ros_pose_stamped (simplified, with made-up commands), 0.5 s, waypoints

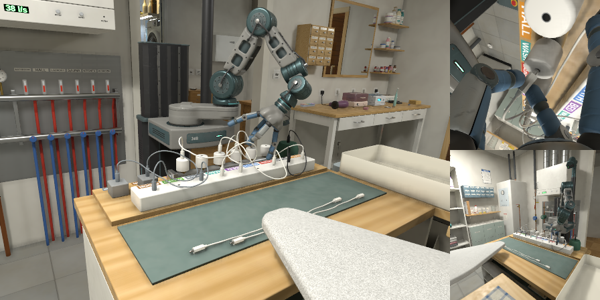R 313 149 903, -37 -51 -78, 81 -59 0, 8, tips 0 -13 157, 98 0 156, 0 13 157, -98 0 156. Base. Camera 1180 -540 1180, -80 53 -28, 54 84 4
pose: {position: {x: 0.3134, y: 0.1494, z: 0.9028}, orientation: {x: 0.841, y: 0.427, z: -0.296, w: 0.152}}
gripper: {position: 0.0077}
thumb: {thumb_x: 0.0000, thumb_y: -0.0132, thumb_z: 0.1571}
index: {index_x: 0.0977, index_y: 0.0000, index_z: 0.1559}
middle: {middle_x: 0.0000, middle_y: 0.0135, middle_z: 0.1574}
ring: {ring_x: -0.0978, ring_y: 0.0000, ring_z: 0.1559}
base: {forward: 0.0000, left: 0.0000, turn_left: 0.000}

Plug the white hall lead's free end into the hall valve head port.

pose: {position: {x: 0.3179, y: 0.1548, z: 0.9047}, orientation: {x: 0.866, y: 0.443, z: -0.207, w: 0.108}}
gripper: {position: 0.0000}
thumb: {thumb_x: 0.0000, thumb_y: -0.0054, thumb_z: 0.1533}
index: {index_x: 0.0975, index_y: 0.0000, index_z: 0.1560}
middle: {middle_x: 0.0000, middle_y: 0.0008, middle_z: 0.1506}
ring: {ring_x: -0.0975, ring_y: 0.0000, ring_z: 0.1561}
base: {forward: 0.0002, left: 0.0000, turn_left: 0.000}
